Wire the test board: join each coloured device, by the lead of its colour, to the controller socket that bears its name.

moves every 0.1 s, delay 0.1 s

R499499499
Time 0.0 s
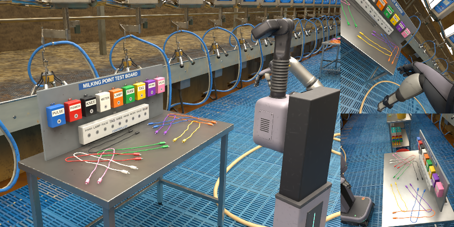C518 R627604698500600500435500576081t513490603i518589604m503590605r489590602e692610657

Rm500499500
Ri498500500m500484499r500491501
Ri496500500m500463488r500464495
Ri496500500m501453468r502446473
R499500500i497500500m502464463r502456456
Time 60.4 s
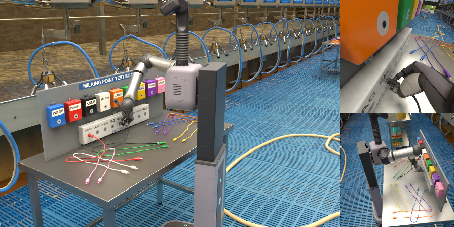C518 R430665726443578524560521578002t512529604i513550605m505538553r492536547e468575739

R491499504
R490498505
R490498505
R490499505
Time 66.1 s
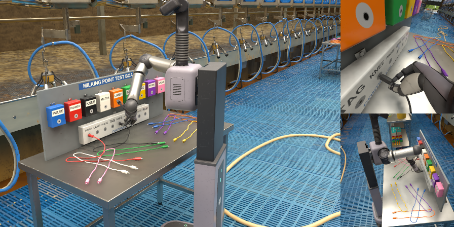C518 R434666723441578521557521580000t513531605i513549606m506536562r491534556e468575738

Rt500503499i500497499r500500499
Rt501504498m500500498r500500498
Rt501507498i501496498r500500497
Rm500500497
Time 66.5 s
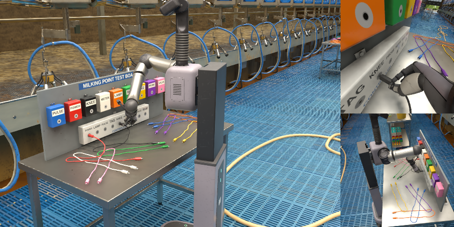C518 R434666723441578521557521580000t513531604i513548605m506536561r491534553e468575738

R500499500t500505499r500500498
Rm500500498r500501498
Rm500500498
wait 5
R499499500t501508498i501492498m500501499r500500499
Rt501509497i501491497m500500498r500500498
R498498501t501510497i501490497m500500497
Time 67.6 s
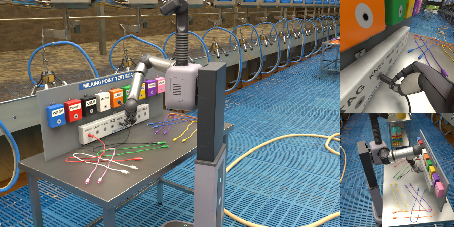C518 R434666723442578521557521580000t512532604i513548605m506537557r491535551e468575739

R496498502t501512496i502488496r500501498
R494498502t502514495i503486495m500500498r500501498
R492498502t503516494i503484493m500501498
R490498502t503517493i503482492
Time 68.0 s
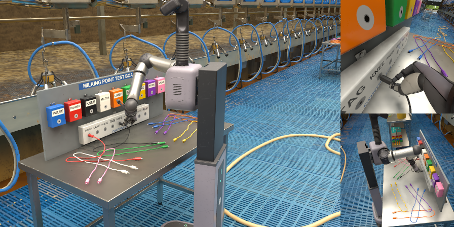C518 R434665723442579522557521579000t512534604i514548606m506537554r491536548e468574739

R487498503t503519492i503480491
R487498503r500500499
R486499504
R487500504
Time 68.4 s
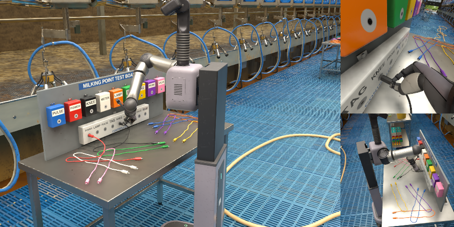C518 R433664723442579522557521579000t511534604i513548605m506538553r491536547e468574738

R491501503t503516493i504481492
R497501501t503513495i503484494r500500501
R502503500t502507498i502490497m500500501
R503503500t502505498i502491497m500499503r500499503
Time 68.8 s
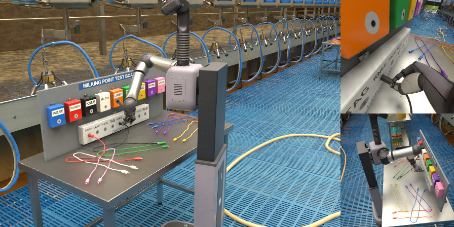C518 R433665724442578522557521579000t512534604i514548606m506538553r491536547e468574739

hold
Rt501508497i501490497m500500503r500499503
R500501499t501510497i501490497r500500501
Rt501512496i502489496
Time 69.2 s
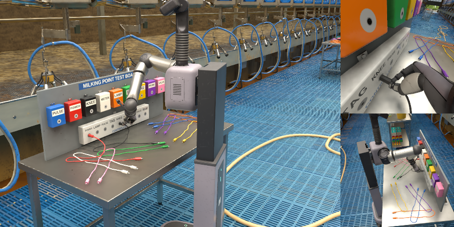C518 R433665724441578522557521579000t513532604i514547606m506537556r491535550e468574739

hold
Rt501511496
Rt500501499i499500499m500499501r500499502
R500500499t499486500i498514500m500499504r500499504
R501500498t499479500i498520500m499500505r500499505
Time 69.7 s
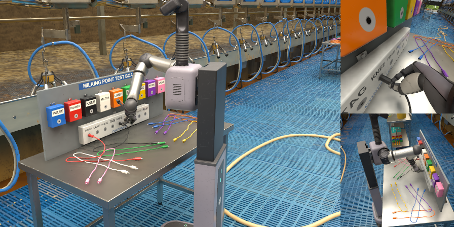C518 R433665724441578522557521579001t513530604i514549605m506536558r491534552e468574739

R504498496t500480500i499520500
R510491492t500488500i499511500
R518482487t500496500m500500501
R526472481
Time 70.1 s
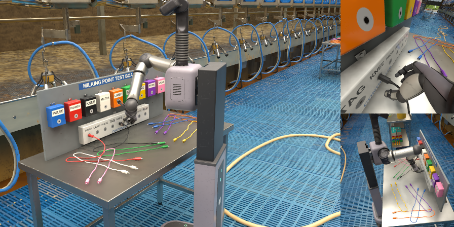C518 R435664722441578521557521580029t513511605i512568606m505537562r491534555e468572739

R529466479i500499500
R526467481e506483502
R519473486
R510484492
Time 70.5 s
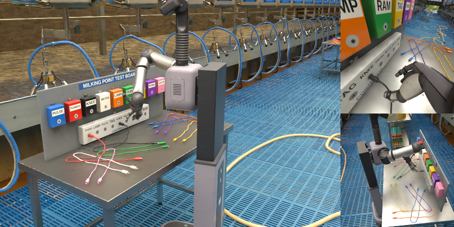C518 R446651715441578521557521580029t513511605i512568606m505537562r491534555e470566739

hold
hold
R500500499
hold
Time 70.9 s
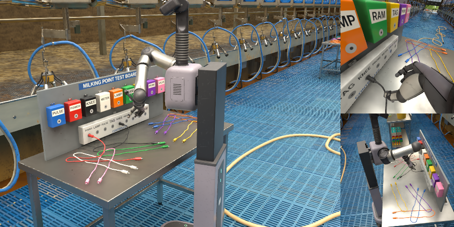C518 R446650714441578521557521579029t513511605i512567606m505537562r491534555e470565739

B499502502
B496511508
B492523517
B487536527
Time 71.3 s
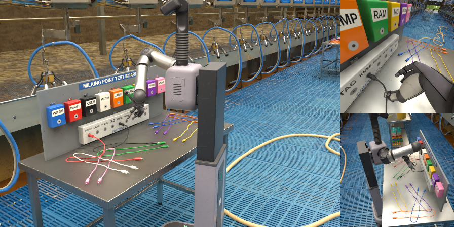C518 R445650708441578520555521581029t513511605i512567606m505537562r491534556e468565732

B483546535
B480553541
B478556543
B478555542
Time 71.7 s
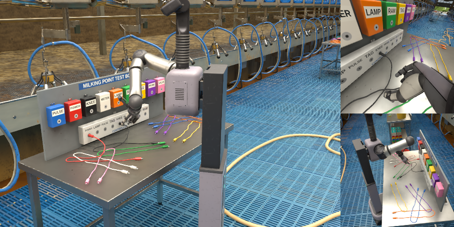C518 R440650673439578513545521587029t513511605i512567606m505537562r491534556e460565701

B481550539
B484542533
B488532525
B493519515
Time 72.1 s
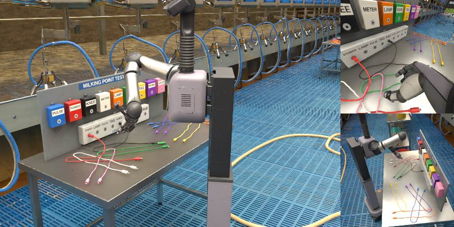C518 R439650641438578507535520591029t513511605i512567606m505537562r491534556e456565673

hold
hold
hold
hold
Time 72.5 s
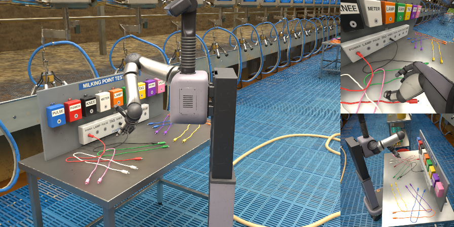C518 R439650642438578506535521591029t513511605i512567606m505537562r491534556e456565671

hold
hold
hold
hold
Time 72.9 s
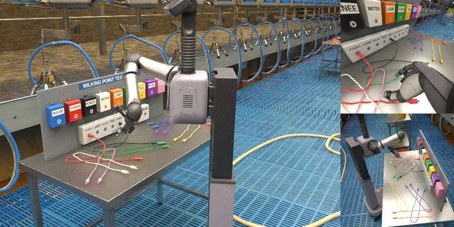C518 R439650641438578506535521591029t513511605i512567606m505537562r491534556e456565671

R501503511500498500500
R503506525501497500500
R505511543502495500500
R506514557502493500500
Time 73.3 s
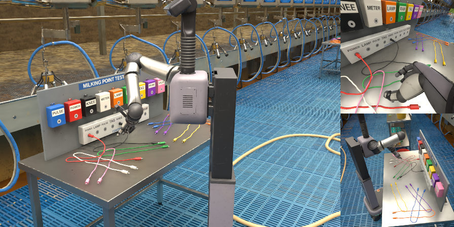C518 R440652649438578505532520593029t513511605i512567606m505537562r491534556e459565677

R506517567503491500500
R508518572503490499500
R509519574503490499500
R510519574503490500500
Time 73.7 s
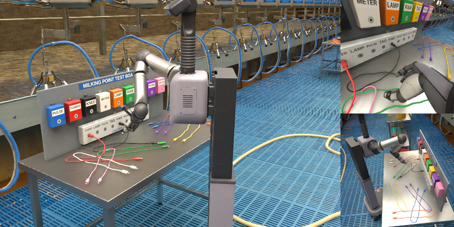C518 R442659674438578500521517596029t513511605i512567606m505537562r491534556e472563694

R510518574503490500500
R512516574504490500500
R514514574504489500500
R517512575504489500500
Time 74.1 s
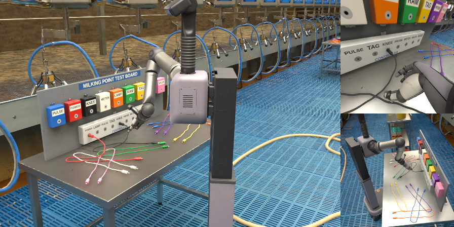C518 R446665701438578494508514599029t513511605i512567606m505537562r491534556e487562704

R520510575504489500500
R523507574504489500500
R526504573504489501500
R529502572504489501500
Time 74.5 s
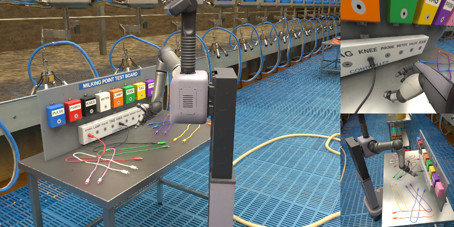C518 R455668731438578488492509599029t513511605i512567606m505537562r491534556e499561709

R532500571504488501500
R535498570504488500500e524513509
R536497569504488500500e518517508
R536497567504488500500
